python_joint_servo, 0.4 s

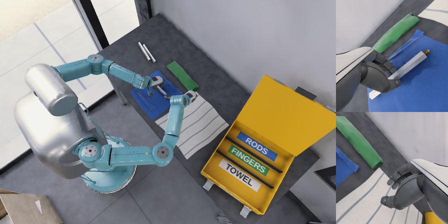R joints 87 42 -83 83 59 -57 39, 648 -234 102, 1 0 -100, 99 15 1, 30, tips 15 24 125, 21 69 125, 4 69 125. L joints 74 6 -81 75 29 -79 76, 592 -8 27, 0 0 -100, -100 -8 0, 15, tips 15 -37 124, 22 -67 126, 4 -68 124. Torso joints 264. Base. Camera 230 -642 1339, 21 33 -92, 77 -63 -4
right.servo_j([1.520, 0.738, -1.453, 1.448, 1.023, -0.988, 0.687])
right.gripper.move(0.030)
right.move_thumb(0.015, 0.024, 0.125)
right.move_index(0.021, 0.069, 0.125)
right.move_middle(0.004, 0.069, 0.125)
left.servo_j([1.300, 0.108, -1.420, 1.314, 0.500, -1.372, 1.329])
left.gripper.move(0.015)
left.move_thumb(0.015, -0.037, 0.124)
left.move_index(0.022, -0.067, 0.126)
left.move_middle(0.004, -0.068, 0.124)
torso.move(0.264)
base.move(0.000, 0.000, 0.000)

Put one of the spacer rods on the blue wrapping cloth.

right.move_index(0.021, 0.070, 0.125)
left.servo_j([1.289, 0.103, -1.424, 1.298, 0.490, -1.358, 1.331])
left.gripper.move(0.000)
left.move_thumb(0.018, -0.051, 0.119)
left.move_index(0.021, -0.055, 0.123)
left.move_middle(0.004, -0.066, 0.124)
